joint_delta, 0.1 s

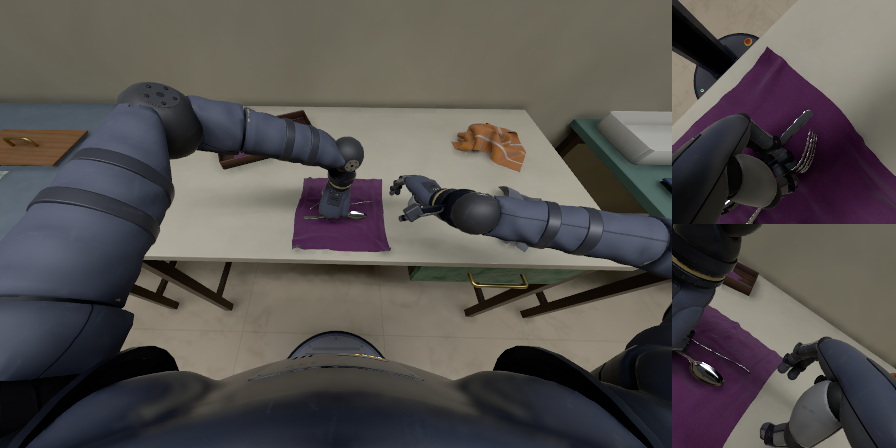R joints 69 65 -92 132 19 -53 84, 482 -167 933, 22 21 -95, 95 15 26, 59, tips 15 10 124, 23 84 125, 6 84 125, -10 40 66, -21 39 60. L joints 94 5 -119 81 -82 73 63, 532 23 865, 57 4 -82, 80 -24 55, 0, tips 15 -37 124, 23 -51 125, 6 -52 124, -10 -43 56, -22 -42 51. Torso joints 704. Base. Head 0 57. Camera 119 0 1402, 54 0 -84, 0 -100 0

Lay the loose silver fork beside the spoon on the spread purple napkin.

R500500500500500500500501t500500500i500500500m500500500r500500500l500500500 L500499500496500501497500t500500499i500499500m500500500r500500500l500500500
